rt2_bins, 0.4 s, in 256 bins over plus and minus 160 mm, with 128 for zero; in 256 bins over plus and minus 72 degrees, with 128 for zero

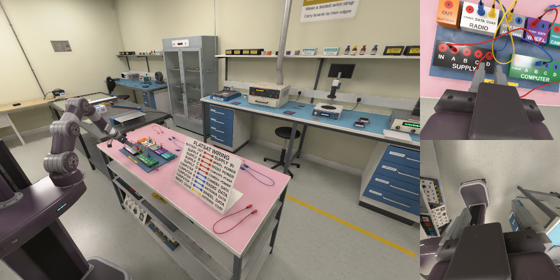R 308 -273 217, 0 0 -100, 0 -100 0, 94. L -42 693 111, 22 53 -82, 92 -39 0, 24. Base. Camera 978 -208 773, -32 82 -47, 94 34 -3

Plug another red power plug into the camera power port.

0 128 128 128 128 128 128 0 141 112 153 133 139 97 116 128 128 128
